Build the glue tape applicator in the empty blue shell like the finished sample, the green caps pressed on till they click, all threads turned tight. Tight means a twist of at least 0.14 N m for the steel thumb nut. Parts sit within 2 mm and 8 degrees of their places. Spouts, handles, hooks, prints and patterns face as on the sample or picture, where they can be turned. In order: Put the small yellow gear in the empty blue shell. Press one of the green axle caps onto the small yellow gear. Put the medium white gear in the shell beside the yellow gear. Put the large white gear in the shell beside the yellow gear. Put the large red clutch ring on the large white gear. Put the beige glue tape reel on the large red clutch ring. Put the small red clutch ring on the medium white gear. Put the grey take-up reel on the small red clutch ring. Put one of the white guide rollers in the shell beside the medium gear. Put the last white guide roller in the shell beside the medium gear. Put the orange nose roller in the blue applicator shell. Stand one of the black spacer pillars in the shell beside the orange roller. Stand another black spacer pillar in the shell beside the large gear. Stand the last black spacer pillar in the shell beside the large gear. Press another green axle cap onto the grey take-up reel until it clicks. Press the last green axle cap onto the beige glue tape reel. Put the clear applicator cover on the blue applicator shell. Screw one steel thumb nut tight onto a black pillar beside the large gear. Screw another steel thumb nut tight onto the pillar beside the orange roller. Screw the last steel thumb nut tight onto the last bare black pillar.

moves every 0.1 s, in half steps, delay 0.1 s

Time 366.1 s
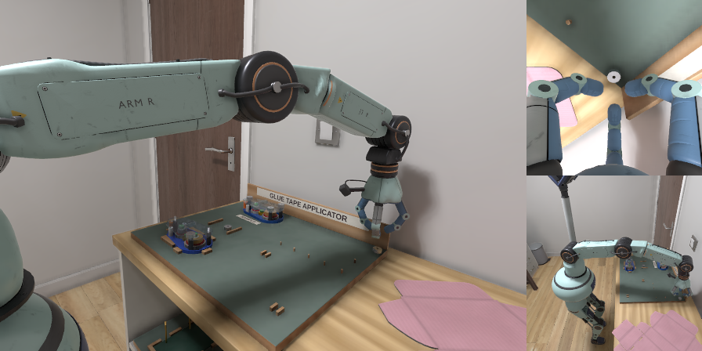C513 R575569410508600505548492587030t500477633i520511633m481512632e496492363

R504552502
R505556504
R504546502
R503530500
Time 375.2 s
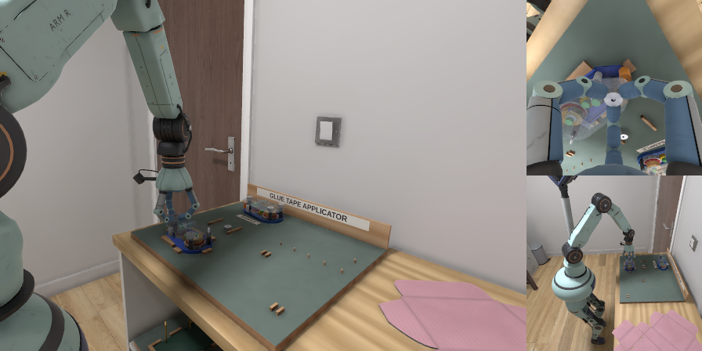C513 R442574429501600500560500580016t500483631i514507632m486507631e435442377

R500502500500606500500
R500502500500604500500
R499502498499606498500
R499502498499606498500
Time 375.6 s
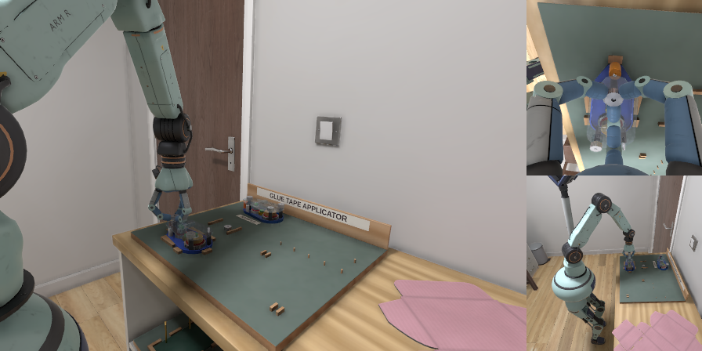C513 R443574429500600500597500524016t500483631i514507632m486508632e435442377

R498504501500604500500
R498502501502604499500
R500502500500604497500
R498502501499606498500
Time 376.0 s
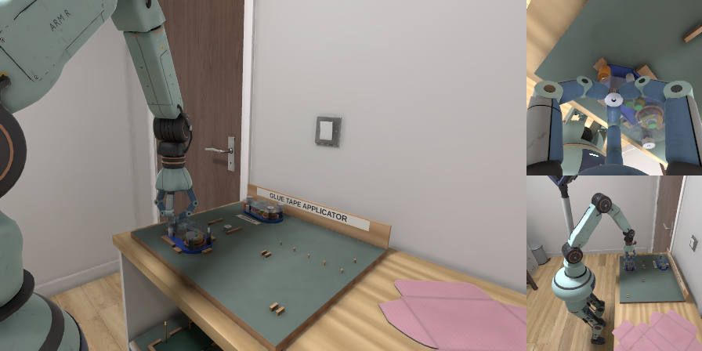C513 R443574429500600500586500449016t500484631i514507632m486508632e435442377

R498502501500604500500
R498502501500604500500
R498502501500574500500i493498497m505495497
R498504501500532500500
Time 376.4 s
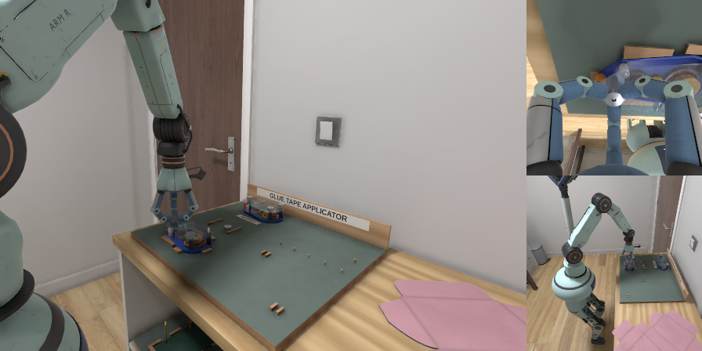C513 R442574429500600500518500402016t500484631i514507632m486508632e435442377

hold
hold
R498496501500494500500t500502499i496498498m503497499
R498490501500486500500t500501500i499499500m501499500
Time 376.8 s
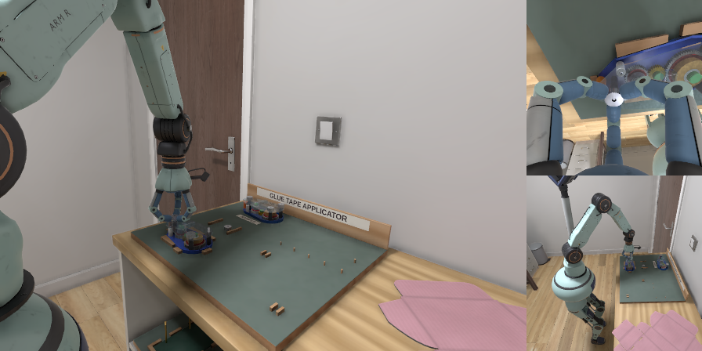C513 R442574429500600500511500401016t500484631i514508632m486507631e435442377

R498492501500470500500t500499500i501501500m499501500
R501494502500450500500t500497499i502501499m498501499
R501498502500424500500m498501499
R500500500500404500500t500499500
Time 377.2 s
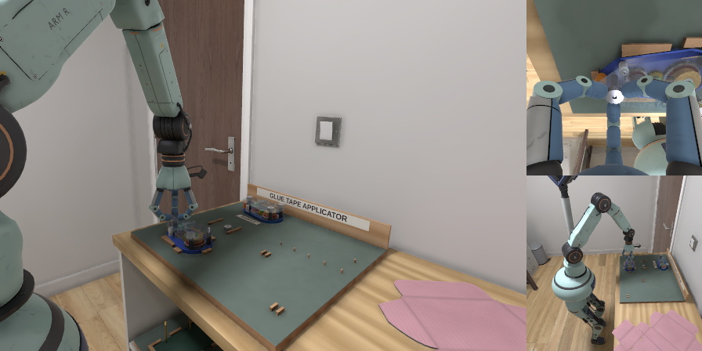C513 R442572429500600500540500408021t500481631i516509633m484508632e435441377

R500500500500396500500
R500500500501396502500i501501500
R500500500501396502500t500499500m500501500
R500500500500394500500t500499501
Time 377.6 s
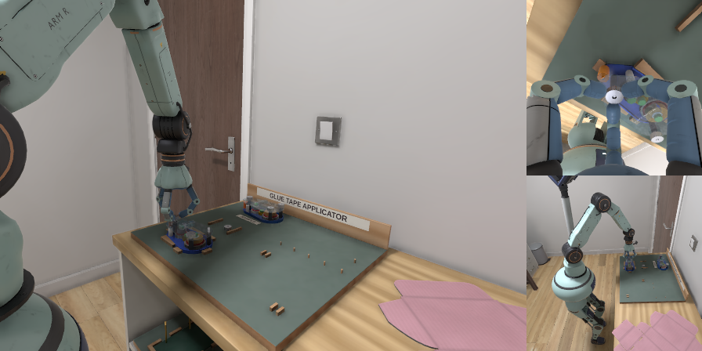C513 R442573429500600500593500463022t500481631i517509632m483509632e435441376

R500500500500396500500m499501501
R500500500498394501500i501500501m499501501
R500500500498394501500
R500502500501394502500
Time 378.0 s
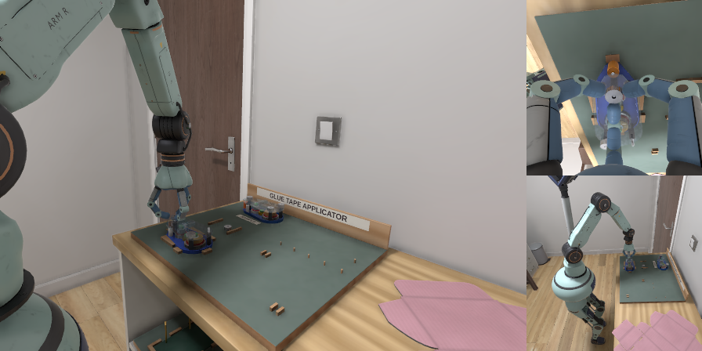C513 R442572429501600500592500539024t500480632i517510632m483510632e434441377

R500502500501394502500
R500500500500394500500
R500500500500394500500
R500500500498394501500
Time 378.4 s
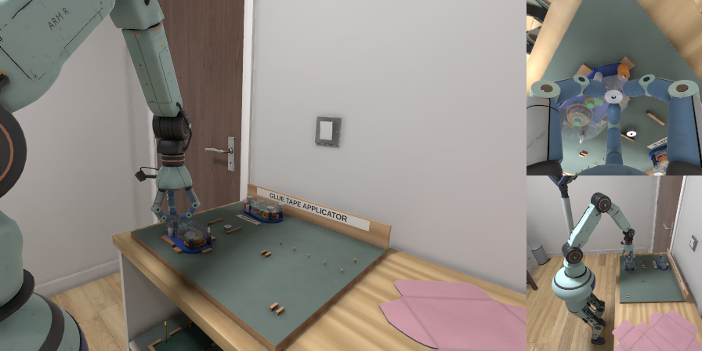C513 R442573429501600500537500593025t500480632i518510633m482510633e435441377

R500500500498394501500
R500500500501392502500i500501500
R500500500501396502500
R500500500500396500500
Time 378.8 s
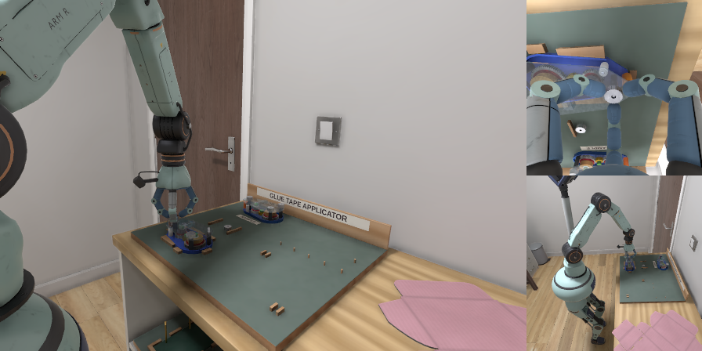C513 R442573429500600500459500591025t500480632i518510633m482510633e435441377

R500500500500394500500
R500500500500396500500
R500500500500396500500
R500500500500396500500
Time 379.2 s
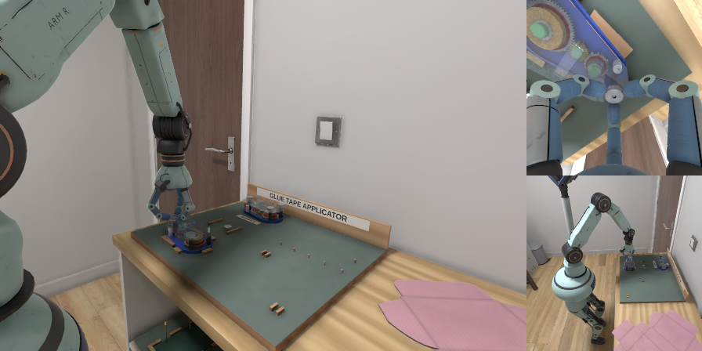C513 R442573429500600500410500544025t500480632i518511633m482510633e435441377

R500500500500396503500
R500500500500394503500
R502500499500392500500
R502500499500394500500
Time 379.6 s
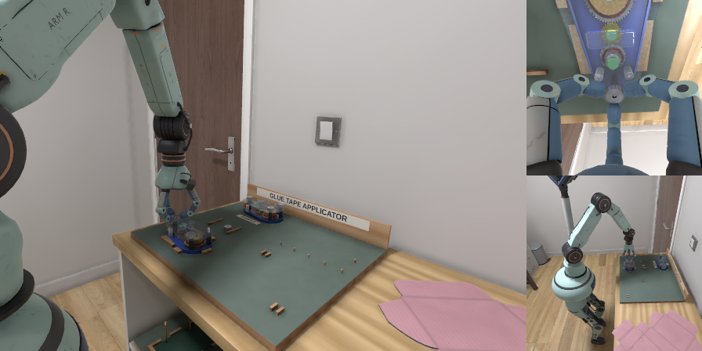C513 R443573429500600500410500457025t500480632i518511633m482510633e435441377

R500500500501396502500
R500500500501402502500
R500500500500440500500
R500500500500478500500
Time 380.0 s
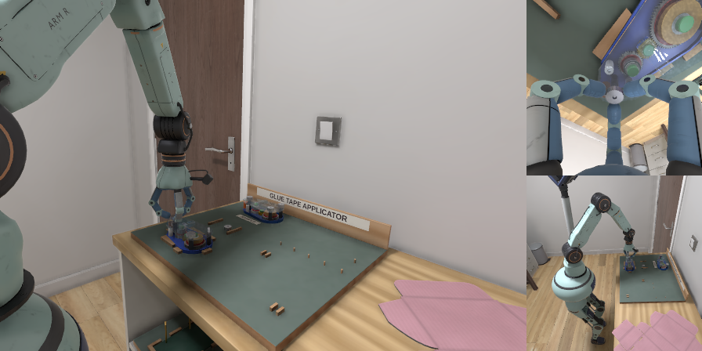C513 R443573429500600500461500408025t500480632i518511633m482510633e435441377

hold
hold
R500500500500506500500t500505500i495497500m504498500
R500500500500514500500
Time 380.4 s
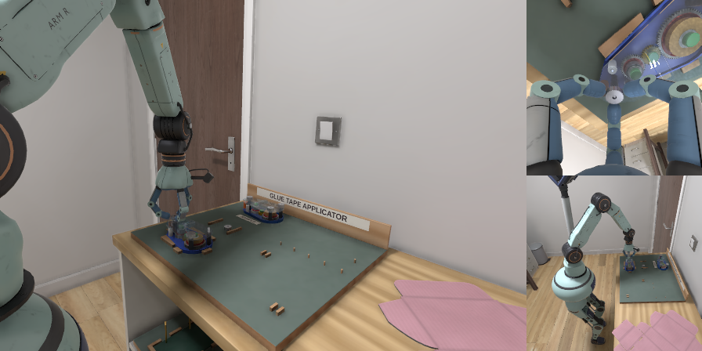C513 R443573429500600500464500407025t500480632i518511633m482510633e435441377

R500500500500532500500m504498500
R500500500500552500500t500499500i499499499m501499499
R500502500499574498500t500501498i496498497m503497497
R500502500499594498500t500504497i493497495m506496496
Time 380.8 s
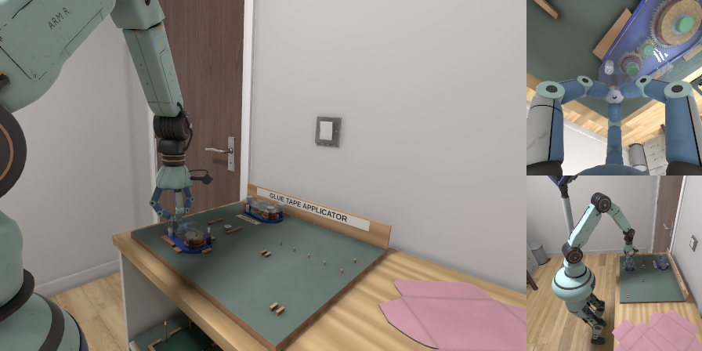C513 R443573429500600500438500422019t500483633i515508633m485509633e435441377

R498502501499604498500t500505497i492497495m507495495
R500502500500604500500
R500502500502604499500
R500502500499606498500m505496497
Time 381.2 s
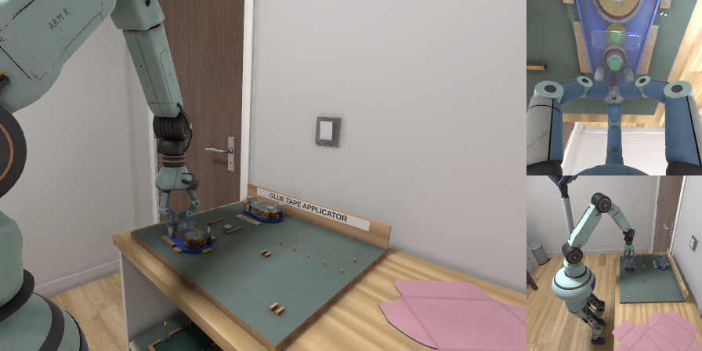C513 R443573429500600500401500487016t500484632i514507632m486508632e435441377

R500500500499604498500
R500500500500606500500
R500502500500606500500
R500502500499608498500
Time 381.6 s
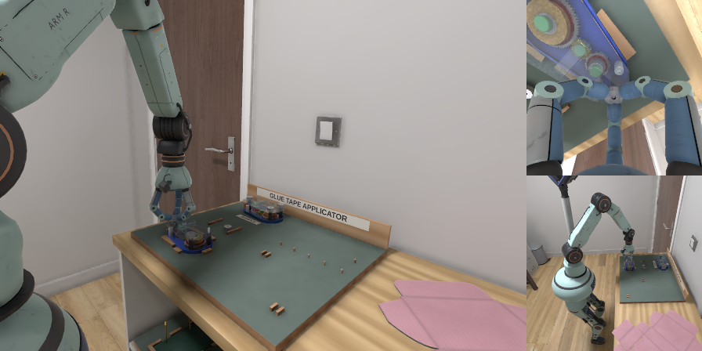C513 R443573429500600500421500561016t500484632i514507632m486508632e435441377

R500500500499606498500
R500500500500604500500
R500502500500606500500
R500502500500604500500m505495497
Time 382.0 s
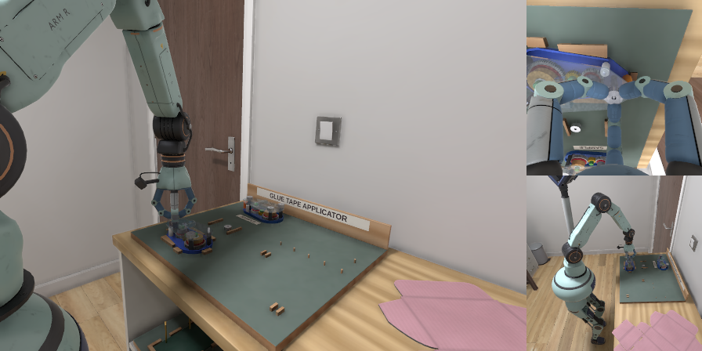C513 R442573429500600500489500599016t500484632i514507632m486508632e435441377

R500500500499606498500
R500500500499608498500
R500502500500604500500
R499502498502606499500
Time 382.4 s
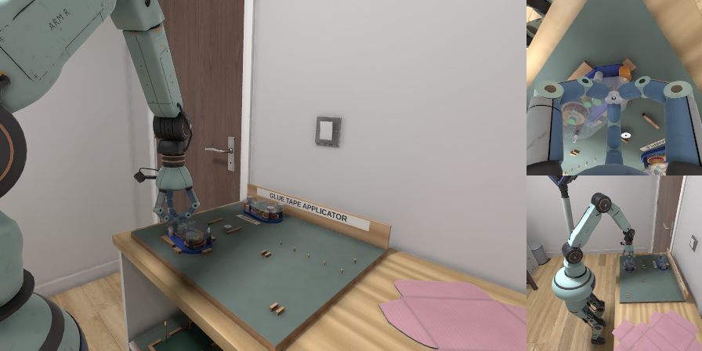C513 R443573429500600499555500583016t500484632i513507632m486508632e435441377

R499500498499608498500
R500500500499606498500
R500502500500604500500
R500502500502606499500
